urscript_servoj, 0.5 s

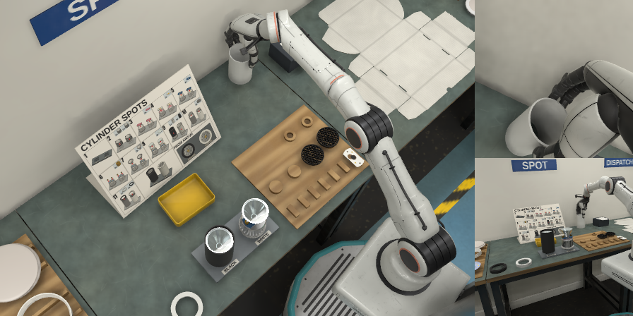R joints 17 56 41 -12 52 -17, 896 -227 113, 1 -1 -100, 97 -25 2, 79, tips 21 12 176, 34 115 178, 8 109 178, -14 58 94, -30 55 85. Torso joints 443. Base. Camera 213 678 1566, 26 -36 -89, -75 -65 4
servoj([0.2948, 0.9854, 0.7172, -0.2084, 0.9059, -0.2980])
rq_move(107)
set_thumb([0.021, 0.012, 0.176])
set_index([0.034, 0.115, 0.178])
set_middle([0.008, 0.109, 0.178])
set_ring([-0.014, 0.058, 0.094])
set_little([-0.030, 0.055, 0.085])
set_torso([0.443])
set_base([0.000, 0.000, 0.0000])

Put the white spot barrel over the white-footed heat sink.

servoj([0.2938, 1.0569, 0.5795, -0.2484, 1.0471, -0.3478])
rq_move(138)
set_thumb([0.021, 0.025, 0.177])
set_middle([0.008, 0.104, 0.178])
set_ring([-0.014, 0.058, 0.087])
set_little([-0.029, 0.056, 0.080])
set_base([-0.001, 0.000, 0.0010])
